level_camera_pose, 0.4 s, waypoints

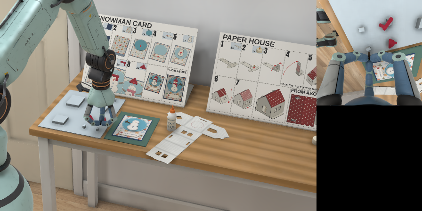R -144 980 1531, 0 100 1, 88 -1 48, 6, tips 0 -11 132, 10 5 132, -10 5 132. Base. Camera 1014, 3 50 86, 100 -5 0
R464745633500600501588499548006t500500500i500500500m500500500 B500500500

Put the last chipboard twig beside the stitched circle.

R490746642500600500560500580000t500502499i496499498m503498498
